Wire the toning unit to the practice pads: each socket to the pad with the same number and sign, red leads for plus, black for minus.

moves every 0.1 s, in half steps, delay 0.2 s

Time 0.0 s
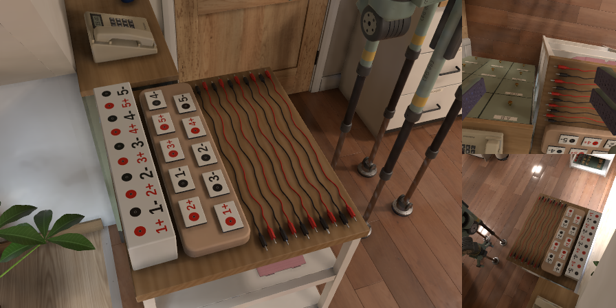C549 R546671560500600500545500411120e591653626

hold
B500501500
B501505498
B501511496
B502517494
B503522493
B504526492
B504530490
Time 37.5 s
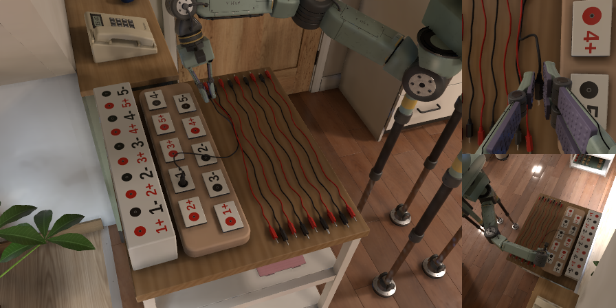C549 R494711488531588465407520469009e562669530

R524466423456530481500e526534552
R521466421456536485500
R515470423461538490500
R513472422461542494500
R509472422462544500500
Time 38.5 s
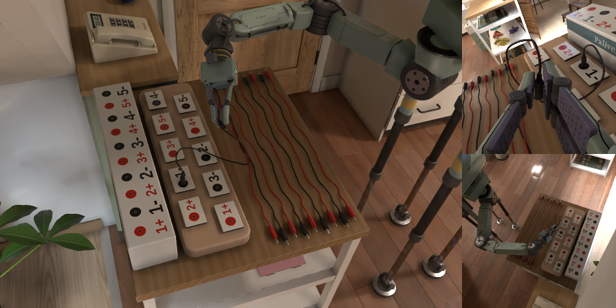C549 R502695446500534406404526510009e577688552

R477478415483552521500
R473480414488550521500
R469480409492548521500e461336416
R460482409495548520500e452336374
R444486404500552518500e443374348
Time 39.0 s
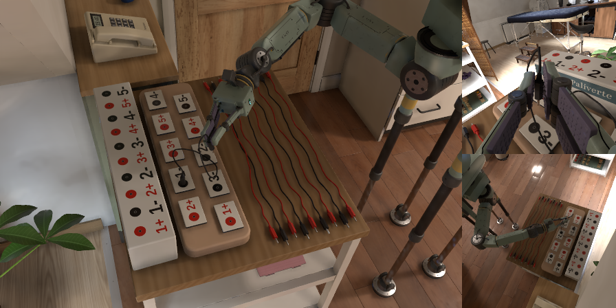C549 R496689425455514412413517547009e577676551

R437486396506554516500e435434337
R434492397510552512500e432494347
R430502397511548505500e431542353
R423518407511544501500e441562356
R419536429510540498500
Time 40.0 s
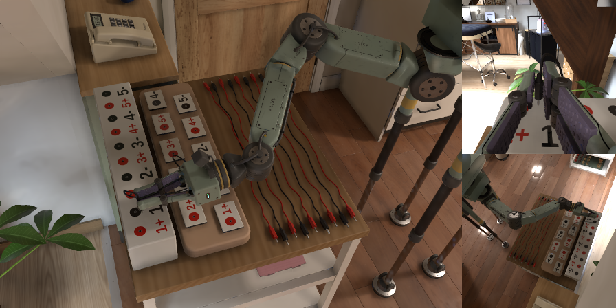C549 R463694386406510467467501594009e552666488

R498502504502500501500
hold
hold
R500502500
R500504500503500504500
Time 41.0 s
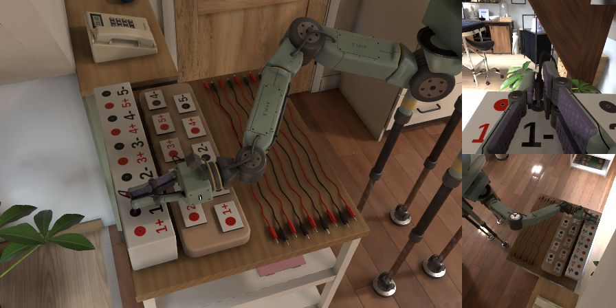C549 R460698389405509469469498595009e551668489

R498508499
R500510500
R500512500
R500516500
R500518500
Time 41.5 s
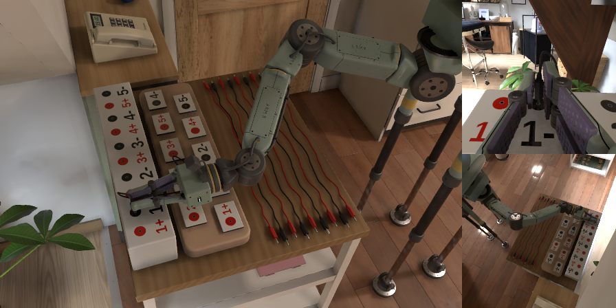C549 R459699389405509469468497595009e551669488

R498520499500500496500
R498522499501500494500
R498526499
R498530499503500495500
R498532499503500493500
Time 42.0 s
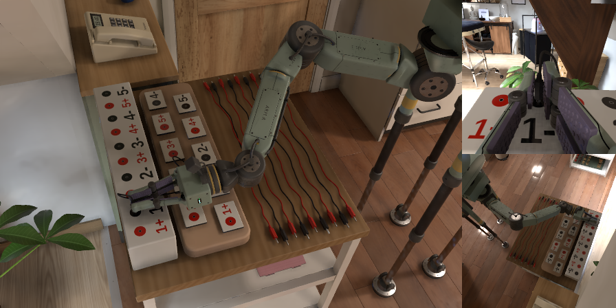C549 R459700389405509469469497595009e551670488

R496536498503500490500
R496540500
R496540498503500490500
R496542498
R496546498
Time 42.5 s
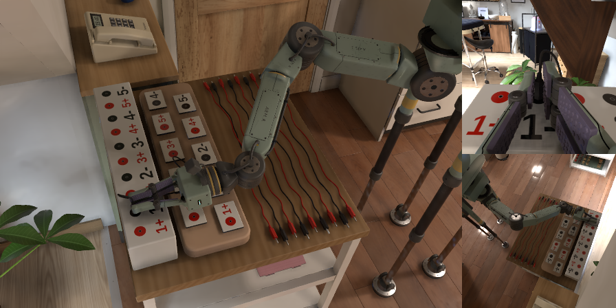C549 R459702389405509469469497595009e551671488

R496550500
R495506497501500498500
hold
R496500498
hold
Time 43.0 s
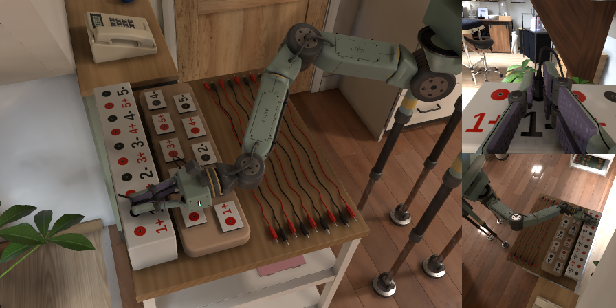C549 R459703389405510470469497595009e551672488

hold
hold
R496496498
R496494498
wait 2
R500500500500500500500
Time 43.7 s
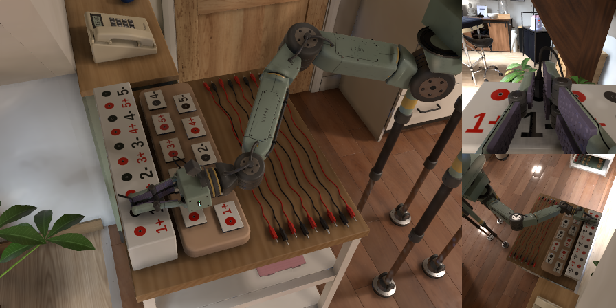C549 R459703389405510470469497595009e551671488

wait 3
R500498500500500500510
R498496499499500502508
R496494498
hold
hold
R504500502
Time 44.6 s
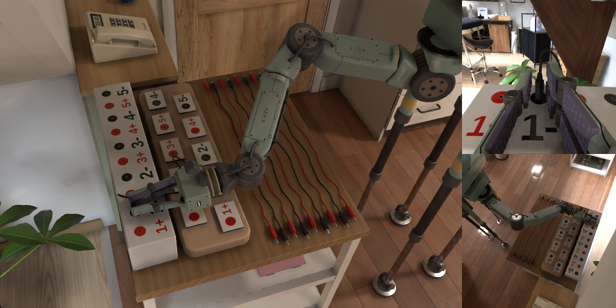C549 R459702389405509470469497595017e551671488

R513498504
R531492510499502497500
R545482513500510491500
R549474513502526479500
R549472508501538465500
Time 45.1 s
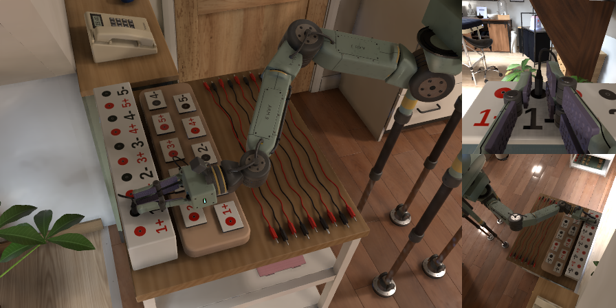C549 R463701390405511471470497595017e551670490

R551474505498544459500
R555474502496544458500e507488439
R560476500492542456500e505502440
R563480498488540456500
R567484495483538456500
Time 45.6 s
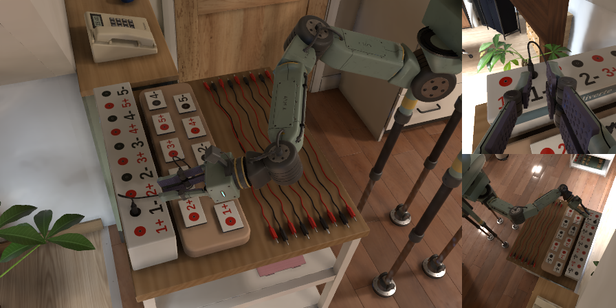C549 R477693392408540502504504600017e554662480

R572486493479536456500
R577492493474532456500e510490465
R581496493473532456500e510488476
R581500493472532457500e505496485
R584506492472532457500
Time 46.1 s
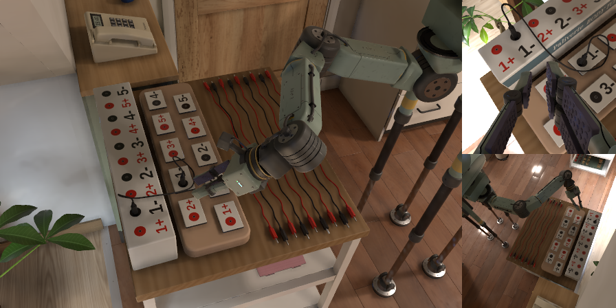C549 R495690391434573516537514592017e556661468

R585512490471534459500
R584516492473536460500e497504505
R579520494476540462500e500492509
R572524493478542463500e497502512
R566530492477544464500e493506519
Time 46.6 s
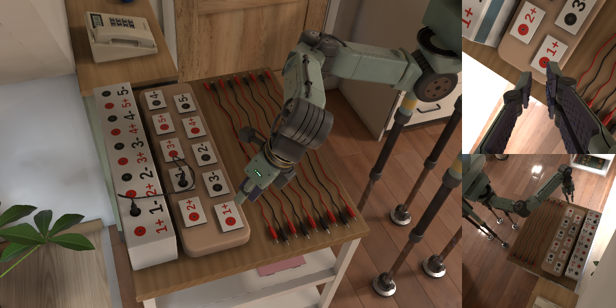C549 R517692389468594509568516572017e556662467

R554534493480544468500e491512527
R542536496482540473500e488522525
R529534496484532479500
R515526496487522485500
R505516498492514489500
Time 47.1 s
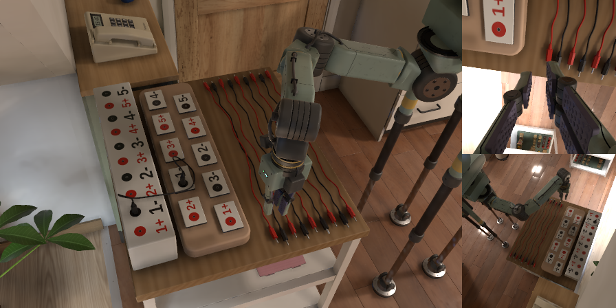C549 R531700388496600497592505539017e554664473

hold
R500502500
hold
hold
R499514506
R497530514
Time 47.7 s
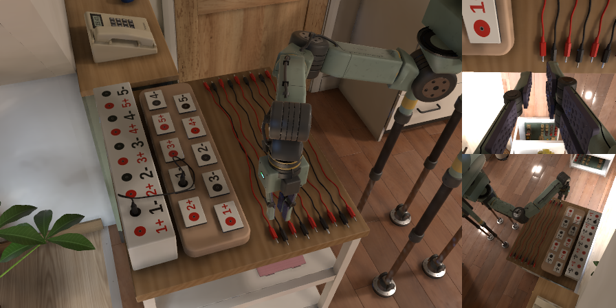C549 R533703387502600493595501531017e552668476

R495546520500498500500
R496558522500496500500
R496568522e491530527
R497568516503496499500
R497562510
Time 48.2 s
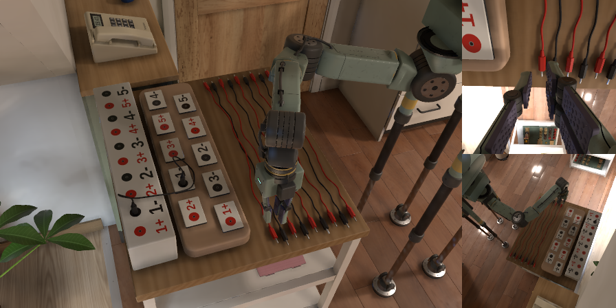C549 R532714392502600493594501533017e551673481

R500554504500498500500
R501538503
R500524500
hold
hold
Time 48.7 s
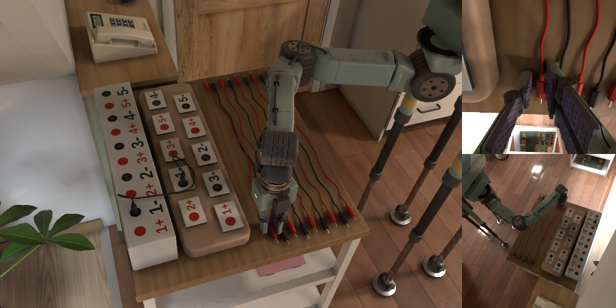C549 R532727393502600494594500535018e549681484

hold
R500504500
hold
hold
R500504500500500500482
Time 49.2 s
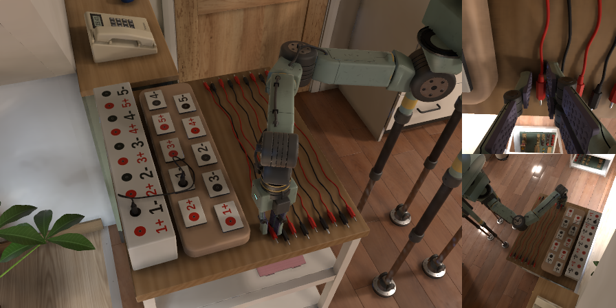C549 R531728393502600494594500534017e549681484

hold
hold
hold
R498504499
hold
hold
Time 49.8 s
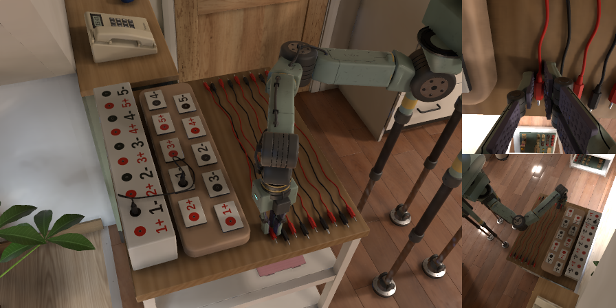C549 R532728393502600494594500534011e549681484

hold
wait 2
R498502499
R496492503503494504500
R494480508507488508500
R491458518514478516500e506452492
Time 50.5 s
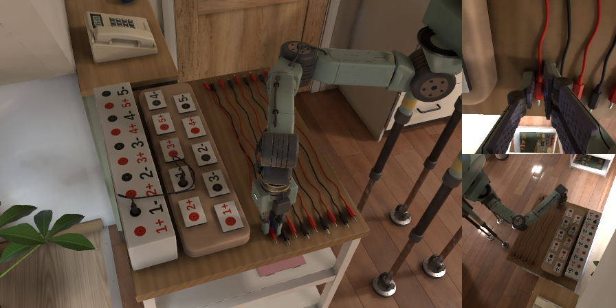C549 R532728393502600494594500534010e549681484

R484442528523466527500
R477436538524462532500
R472438544523462536500
R463438553522464537500
R454436562523464540500e518438549
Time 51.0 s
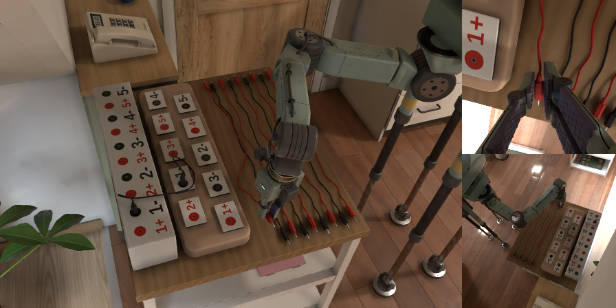C549 R528717399484599507582509556010e551670483

R444438573522466542500e522440564
R436442580522466542500e525450577
R425448586522468542500e528462585
R420456586524468543500e520494587
R421470580524468543500e516514586
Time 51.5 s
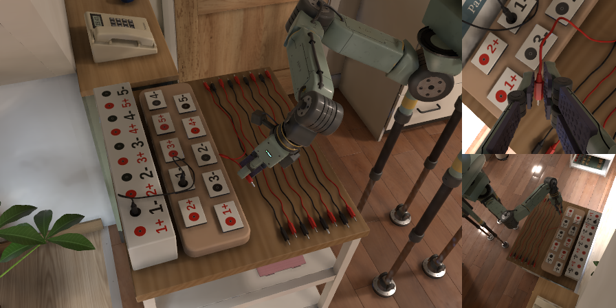C549 R515701416447584514554521581010e556655497

R424482570523468540500e513534584
R426492562522466542500e517534584
R431500551519464543500
R436508540516464541500
R440518533513462542500
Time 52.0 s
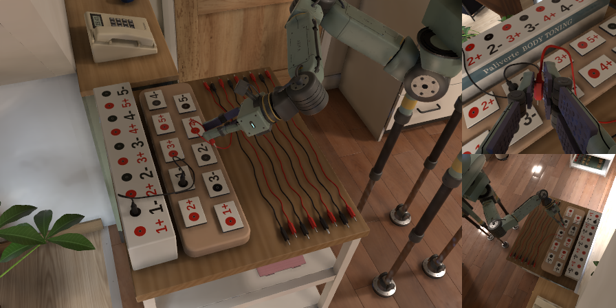C549 R495693436417555508520515597010e561659520

R447530523510460543500
R455540514507460541500
R467544504504464533500
R475548501502470528500
R486544497499482515500
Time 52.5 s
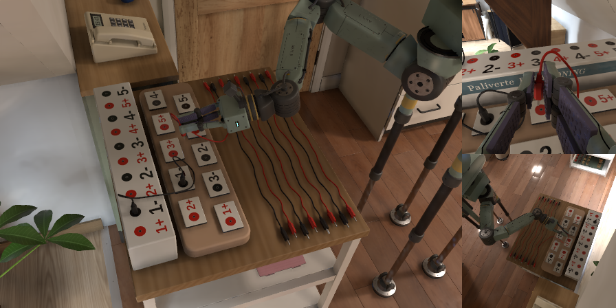C549 R480699444404521482483504598010e568670539

R492536498
R496520498
R500508500500500500500
R500502500
hold
